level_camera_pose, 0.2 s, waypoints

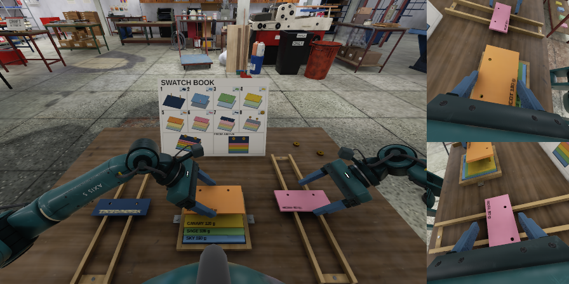R 281 426 272, -72 69 -1, -1 0 100, 86. L -7 400 252, 67 74 0, 0 0 -100, 83. Base. Head 0 39. Camera 477, 0 64 77, 100 0 0
R570607318428569499499500600086 L498600313567574500500500400083 B500500500 E500500

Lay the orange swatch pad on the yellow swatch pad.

L498601313566575500501500400072
